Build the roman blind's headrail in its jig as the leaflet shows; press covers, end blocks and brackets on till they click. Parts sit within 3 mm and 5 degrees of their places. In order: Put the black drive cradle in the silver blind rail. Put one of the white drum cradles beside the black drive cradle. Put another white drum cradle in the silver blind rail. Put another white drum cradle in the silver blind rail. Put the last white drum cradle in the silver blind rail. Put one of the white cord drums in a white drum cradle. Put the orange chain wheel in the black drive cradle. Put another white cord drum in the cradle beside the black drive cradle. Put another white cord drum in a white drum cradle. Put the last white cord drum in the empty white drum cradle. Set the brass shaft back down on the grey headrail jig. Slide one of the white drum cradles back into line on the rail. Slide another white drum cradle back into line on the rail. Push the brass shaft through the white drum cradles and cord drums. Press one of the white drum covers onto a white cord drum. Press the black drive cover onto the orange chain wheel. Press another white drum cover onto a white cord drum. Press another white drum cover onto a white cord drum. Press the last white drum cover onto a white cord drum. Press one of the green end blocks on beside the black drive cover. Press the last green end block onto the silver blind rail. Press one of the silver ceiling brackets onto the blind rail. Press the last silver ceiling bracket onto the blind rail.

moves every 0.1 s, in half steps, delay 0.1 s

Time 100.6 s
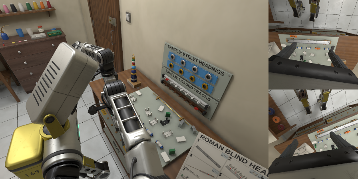C540 R481630339500600500463500593110e505588272 L465631398500600500463500593110e418592450

hold
R504500493
R507500483
R515500462
R524500439
R532500421
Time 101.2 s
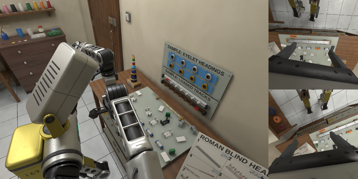C540 R484630333500600500463500593110e505590267 L465631398500600500463500593110e418592450

R535500411e483536410
R537500410e474538408
R537500410e472544414
R537500410e468546421
R538500408e464546429
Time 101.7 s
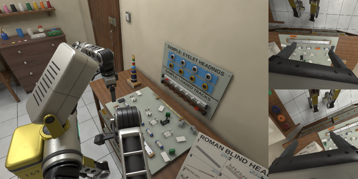C540 R494630308500600501463499593110e500601243 L465631398500600500463500593110e418592450

R537500413e457540433
R533500420e445520438
R526500437e446504453
R517498456e461498471
R510498477e481500486
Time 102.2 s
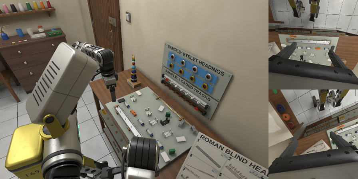C540 R502630287500600501463499593110e487609226 L465631397500600500463500593110e418592450

Re493498496
hold
hold
hold
B500500496
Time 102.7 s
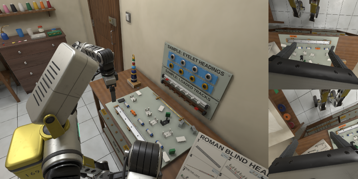C540 R502630285500600500463500593110e484609224 L465631398500600500463500593110e418592450

B500500489
B500500485
B500500489
B503500488
B508500476
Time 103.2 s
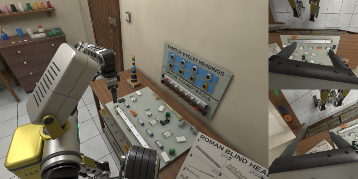C540 R501630282500600500467500594110e481609222 L467630395500600500467500594110e422592449

B515500460
L504500498 B519499448
R501502498 B520499444
B518499448
B514499461
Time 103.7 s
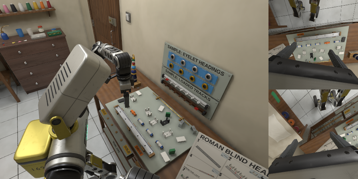C540 R500630270500600500484500599110e471609214 L487631387500600500483500599110e448592448

B507500479
hold
R498498504 L496500503
hold
hold
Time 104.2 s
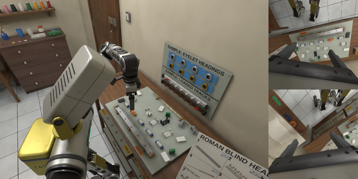C540 R499630266500600500489500599110e465609211 L492631384500600500489500599110e460592447

hold
hold
R500502500 L500502500
R500512500e500512500 L500512500e500512500
R500528500e500528500 L500528500e500528500
R500538500e500538500 L500538500e500538500
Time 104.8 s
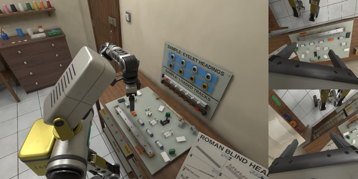C540 R499632266500600500489500599110e465610211 L492633384500600500489500599110e460593447

R500538500e500540500 L500538500e500540500
R500530500e500532500 L500530500e500532500
R500514500e500516500 L500514500e500516500
hold
hold
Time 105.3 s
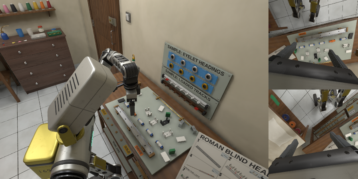C540 R499640266500600500489500599110e465618211 L492640384500600500489500599110e460602447

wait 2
E507501
E529503
E559507
E582509
E586510
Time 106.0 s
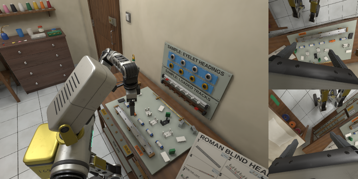C540 R499640266500600500489500599110e465618211 L492640384500600500489500599110e460602447

E567508
hold
hold
hold
hold
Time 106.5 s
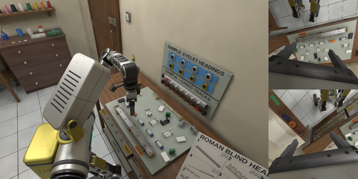C540 R499640266500600500489500599110e465618211 L492640384500600500489500599110e460602447

hold
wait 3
L504502499499500498500
L512504496496502495500
L521506494495504491500
L530506489494506489500
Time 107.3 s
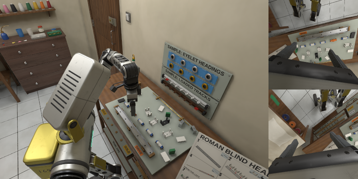C540 R499640266500600500489500599110e465618211 L494641383503600498490502599110e460602447

L538508487493508485500e502502499
L547508485492510481500e498500501
L554508484490512478500e500504503
L562508481489514473500e503508503
L569506480489516468500e504510505
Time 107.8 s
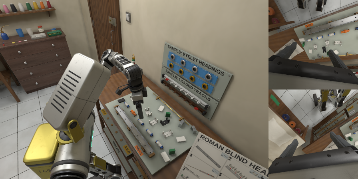C540 R499640266500600500489500599110e465618212 L506643379519598489500511599110e461603447

L575502481489518465500e504510505
L580498481491522461500e504512505
L583494482495526455500e505514503
L583488479498530453500e507514505
L582484477500532449500e507514505
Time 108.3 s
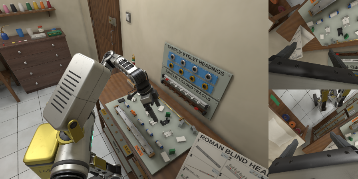C540 R499640266500600500489500599110e465618211 L528642374549584475526514595110e463606448

L578478475502536445500e504514505
L569474475506538441500e504516505
L563470472512540439500e505518506
L549470468515544436500e507518505
L535470464518548434500e505518506
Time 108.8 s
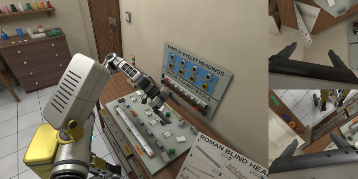C540 R499640266500600500489500599110e465618212 L547636366573552456559484579110e465610449

L521472465521548431500e503522507
L513476471528548426500e503524507
L517480489537544421500e502524509
L529486517546534417500
L543492547554522417500
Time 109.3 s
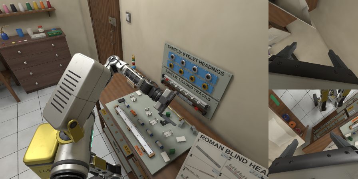C540 R499640266500600500489500599110e465618211 L553629360571516432554424538110e466615451

L553500565561512420500
L549504563565510424500
L535514546565514431500
L515522521563522438500e510520500
L496534495561532448500e515518496
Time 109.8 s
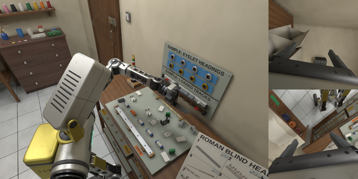C540 R499640266500600500489500599110e465618211 L565631374567507426488403479110e466621452

L480546478558540461500e517508492
L466558471559544471500e521506488
L461570477559546478500e521506488
L461580490559544483500e523506487
L467584506557542487500e520502486
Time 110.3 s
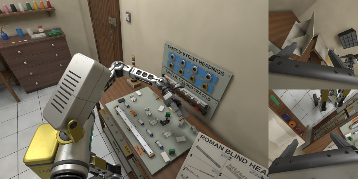C540 R499640266500600500489500599110e465618212 L557647369540534415443436448110e471624450

L472586523558538492500e521502485
L476582537557534495500e520504486
L479576548556530499500e520506486
L484570557555526502500e517502486
L489560563552524501500e517502486
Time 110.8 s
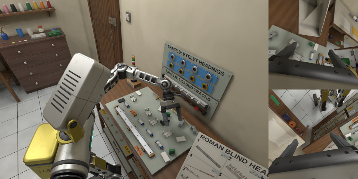C540 R499640266500600500489500599110e465618211 L550669378517574435422470445110e476626446

L492550566549520504500e514506489
L494542566545514505500e512504490
L496534565541512506500e512504490
L496524562538510505500e512504490
L498518555535508505500e512504490
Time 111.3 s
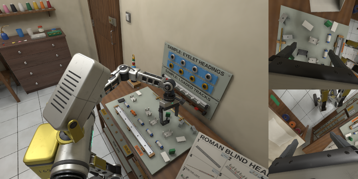C540 R499640266500600500489500599110e465618212 L549681396506595471414490450110e480627443

L498514548531506506500e511506491
L497508544525504505500e509502492
L499504537521502504500e503498495
L499502527517502502500e505502496
L499502518513500503500
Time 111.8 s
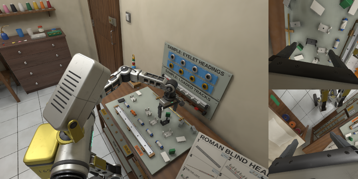C540 R499640266500600500489500599110e465618212 L548684409501600495412499453110e482627441

L499502511507500502500
hold
hold
L498510501500500500460
L498526501500500500460
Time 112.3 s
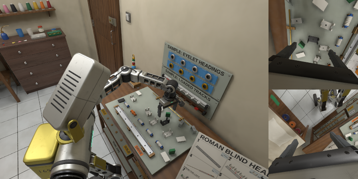C540 R499640266500600500489500599110e465618211 L548684411500600500412500453107e483628441

L500550500500500500475
L500568500
L500574500
L500568500
L500552500
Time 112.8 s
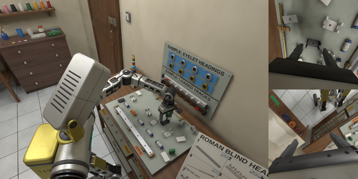C540 R499640266500600500489500599110e465618211 L548700411500600500412500453067e483634441

L500532500
L500514500
hold
hold
L500500500500500500485
hold
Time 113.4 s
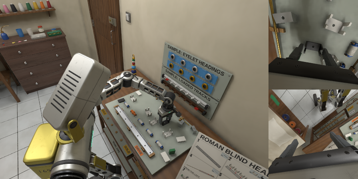C540 R499640266500600500489500599110e465618211 L548706411500600500412500453067e484637441

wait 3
L500500500500500500495
hold
hold
L501486502
L500470500
L496448495500496500500
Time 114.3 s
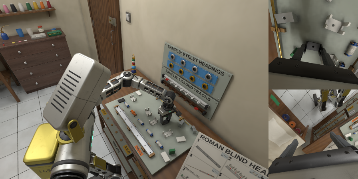C540 R499640266500600500489500599110e465618211 L548704411500600500412500453055e484637441

L491436489500488500500
L479452474500472500500
L466474458500456500500
L457490447500446500500
L452498444498438501500e494484502
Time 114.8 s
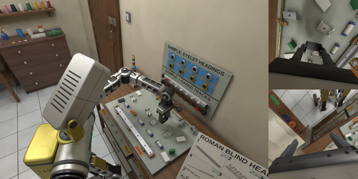C540 R499640266500600500489500599110e465618211 L542693404501600500427501432055e482631442

L451500439498436501500e500484497
L451500439500436500500e502494499
L451502439500436500500e507492492
L451502439498434501500e507492492
L451498439498434501500
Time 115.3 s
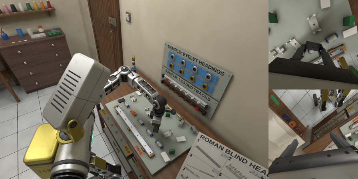C540 R499640266500600500489500599110e465618211 L528693387501600500478500402055e482628442

L451498439498436501500
L452500441500436500500
L453502443500436500500
L458510449498444501500
L467518460498456501500
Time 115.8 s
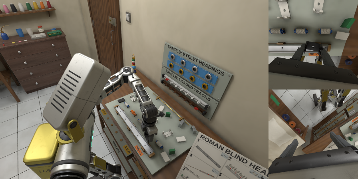C540 R499640266500600500489500599110e465618211 L515693371501600500537500407055e486626437

L481526477500474500500
L492526491500488500500
L497518497
hold
hold
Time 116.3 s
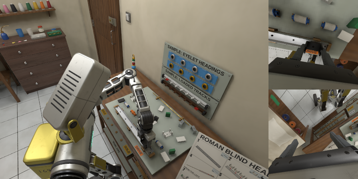C540 R499640266500600500489500599110e465618211 L511698367500600500553500415055e489629434

hold
L500508500e502496496
L500518500501500502500
L500522500
L500522500
L500516500
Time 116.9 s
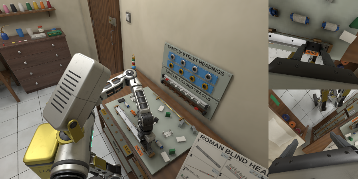C540 R499640266500600500489500599110e465618211 L511702367499600500553500415055e490629433

L500508500500500500512
hold
hold
hold
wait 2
L501486502500498500500
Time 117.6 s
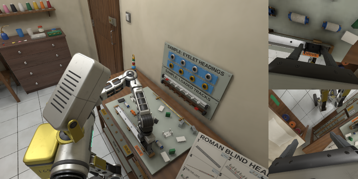C540 R499640266500600500489500599110e465618211 L511704367500600500553500415067e490630433

L505470503500494500500
L519464510500480500500
L534466519500464500500
L545478528500450500500
L555492530500440500500
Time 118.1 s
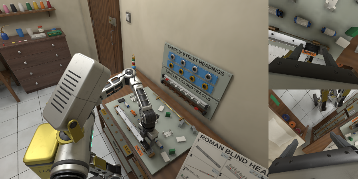C540 R499640266500600500489500599110e465618211 L515697369500600500565500424067e488627434

L559500532500436500500
L559502535500434500500
L559502535500434500500
L561500533502436499500e507494489
L561500533502436499500
